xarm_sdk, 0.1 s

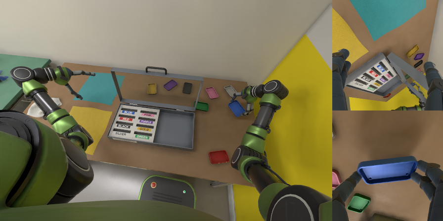R 635 -331 908, -5 9 -99, -82 -57 -1, 91, tips 0 -55 146, 12 57 146, -12 49 147. L 524 552 1033, 31 -45 -84, 78 -39 49, 126, tips 0 75 145, 12 -74 147, -12 -74 147. Base. Camera 102 14 1599, 52 10 -85, 19 -98 0
right.set_servo_cartesian([635.4, -331.4, 908.4, -179.3, 5.9, -55.4])
right.set_gripper_position(614)
right.move_thumb(0.0, -55.0, 145.9)
right.move_index(11.5, 57.1, 146.5)
right.move_middle(-11.5, 49.1, 147.1)
left.set_servo_cartesian([524.2, 552.4, 1032.6, 149.5, 13.5, 55.7])
left.set_gripper_position(850)
left.move_thumb(0.0, 75.2, 145.4)
left.move_index(11.5, -74.1, 146.5)
left.move_middle(-11.5, -74.1, 146.5)
base.move(0.0, 0.0, 0.0)

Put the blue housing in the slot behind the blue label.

right.set_servo_cartesian([623.6, -306.1, 918.9, -174.6, 1.4, -62.1])
right.set_gripper_position(514)
right.move_thumb(0.0, -44.3, 146.9)
right.move_index(11.5, 43.2, 147.5)
right.move_middle(-11.5, 47.0, 147.1)
left.set_servo_cartesian([524.4, 552.5, 1032.5, 149.5, 13.5, 55.7])
